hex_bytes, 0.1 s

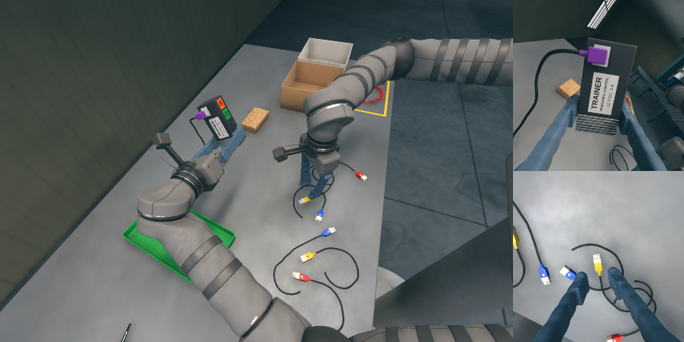R 127 544 378, 0 100 0, -39 0 92, 30. L -81 410 438, 36 18 92, 84 -49 -23, 55. Camera 613, -2 78 63, 100 3 0

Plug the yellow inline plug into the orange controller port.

80080189E800800800C1B800800800800800800A1F
